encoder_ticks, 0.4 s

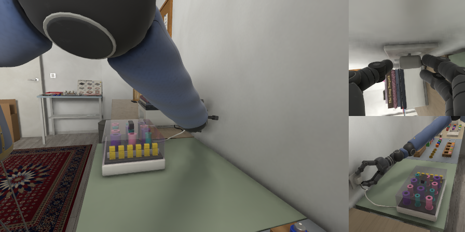R joints 102 36 -123 96 18 4 -79, 958 59 139, 46 87 -16, -15 -10 -98, 50, tips 0 -37 176, 15 36 178, -15 36 178. Torso joints 503. Base. Camera 556 -750 301, 32 93 -18, 95 -32 4
3209,2460,646,3146,2256,2094,1147,50,0,-37,176,15,36,178,-15,36,178,503,0,0,2048

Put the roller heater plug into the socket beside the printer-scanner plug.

3212,2472,646,3175,2253,2079,1138,50,0,-36,176,15,35,178,-15,35,178,503,0,0,2048
